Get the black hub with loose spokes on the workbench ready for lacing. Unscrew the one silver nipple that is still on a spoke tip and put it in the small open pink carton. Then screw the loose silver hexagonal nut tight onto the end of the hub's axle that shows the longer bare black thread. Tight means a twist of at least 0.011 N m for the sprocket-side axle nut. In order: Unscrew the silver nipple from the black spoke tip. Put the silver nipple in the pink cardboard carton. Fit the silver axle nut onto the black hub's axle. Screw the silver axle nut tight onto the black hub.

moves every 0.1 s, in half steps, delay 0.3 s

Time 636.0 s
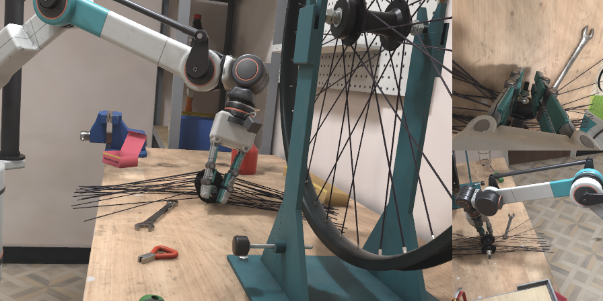C509 R499560491486596477402483488023e400469541

R488498499513500396500
R488498497512500402500
R492500498511500414500
R495500497509502434500
R495500497506502456477
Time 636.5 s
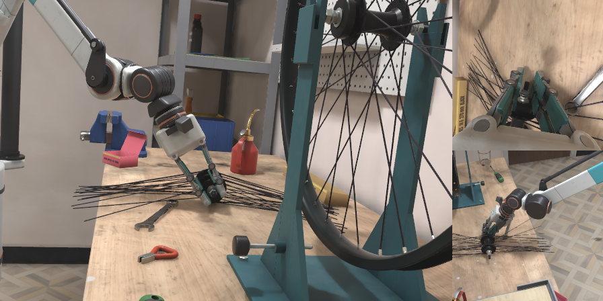C509 R497561490564576487423563491023e373446541

R496500499503500478500
R496498499
hold
R498496500499500504500
R498494500498500520500
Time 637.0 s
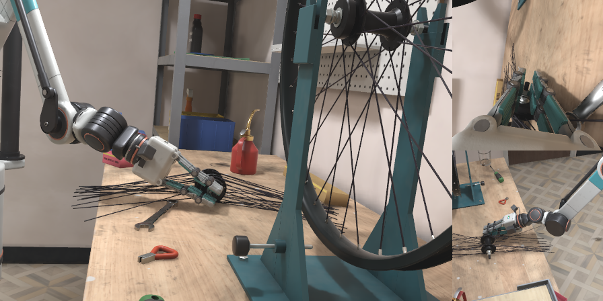C509 R497561490590542490458591495016e376451534

R500494500496498538500
R502492502493498560500
R503492503490500580500
R503492503489502596500
R506492501488502600500
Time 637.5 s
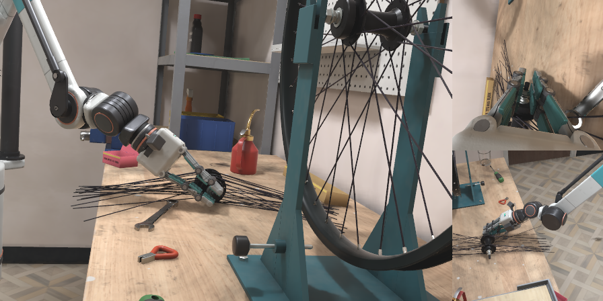C509 R497561490583555489444583493016e373448537

R508494502488500590500
R506496501491500578500
R505496503490500572500
R503498503492500564500
R503500503493500558500
